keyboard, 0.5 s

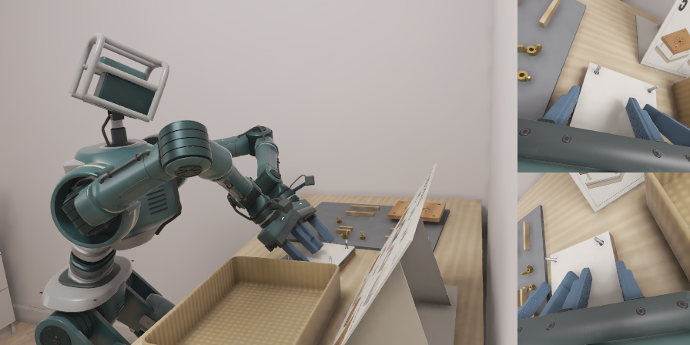R 77 450 1056, 64 76 -9, -48 31 -82, 38. L 123 450 1136, 61 66 -44, -46 -16 -87, 71. Base. Camera 493, -2 22 97, 100 9 0

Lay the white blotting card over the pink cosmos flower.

R> a3 r10 s7 x2 L> d6 r11 w7 i1 q1 x2
